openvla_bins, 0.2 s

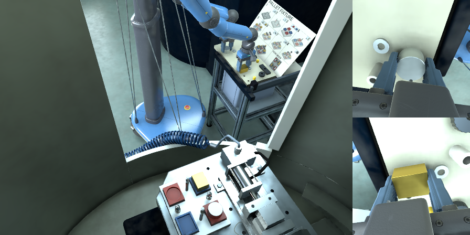R 393 -294 1623, 0 63 77, 92 -31 24, 50. L 317 -433 1736, 1 63 77, -92 30 -24, 43. Base. Camera 1252, 0 -63 -78

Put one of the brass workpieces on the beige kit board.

128 128 129 129 128 128 167 128 128 128 129 128 128 152 128 128 128
